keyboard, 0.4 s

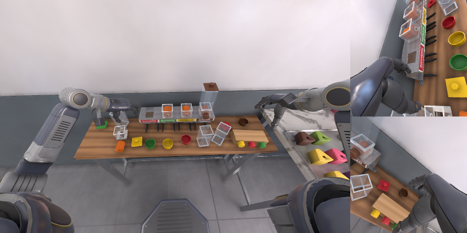R 370 375 326, 0 100 0, -4 0 100, 96, tips 15 -12 123, 21 106 124, 4 106 125, -13 107 122, -28 104 102. L -237 459 394, -7 98 18, -82 5 -56, 69, tips 14 -5 124, 24 -89 125, 6 -88 125, -10 -40 66, -22 -39 60. Base. Camera 1420, 0 76 65, 100 0 0

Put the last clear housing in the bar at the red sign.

L> a51 f30 s14 i2 e16 j3
